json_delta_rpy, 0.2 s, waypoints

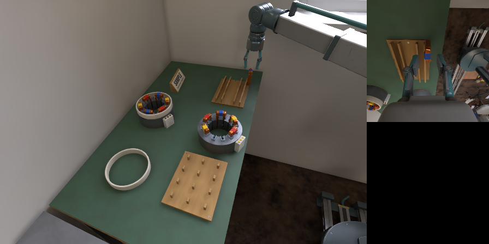R 730 -475 116, 0 0 -100, -100 -6 0, 40. Base. Camera 664 434 620, 33 -63 -70, -92 -38 -9

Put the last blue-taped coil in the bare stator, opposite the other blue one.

{"arm": {"position": {"x": -0.1, "y": 1.4, "z": -9.0}, "rotation": {"roll": 0.0, "pitch": 0.0, "yaw": 0.8}}, "base": {"forward": 0.0, "left": 0.1, "turn_left": 0.0}}
